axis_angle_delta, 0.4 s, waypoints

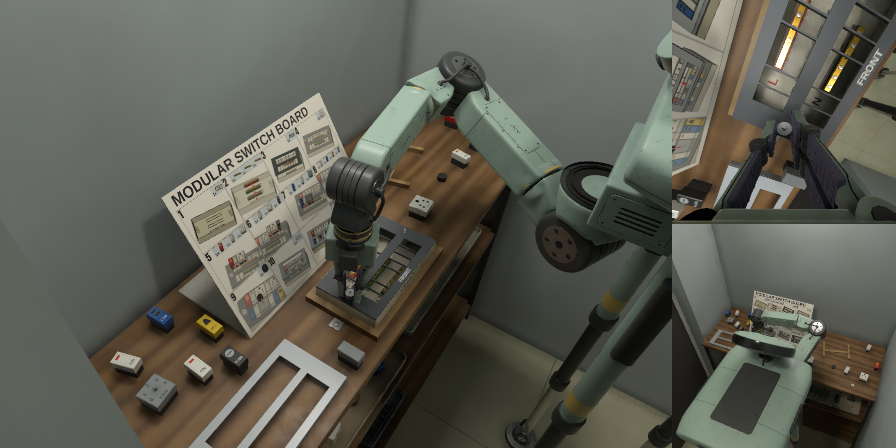R 532 256 866, 0 0 -100, -91 -41 0, 17. Base. Camera 235 741 1566, 41 -60 -69, -82 -57 1

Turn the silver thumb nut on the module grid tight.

position: 0.0 0.2 0.0; rotation: 0.05 -0.01 1.00 8.0; gripper: 3.0
base: 0.0 0.0 0.0
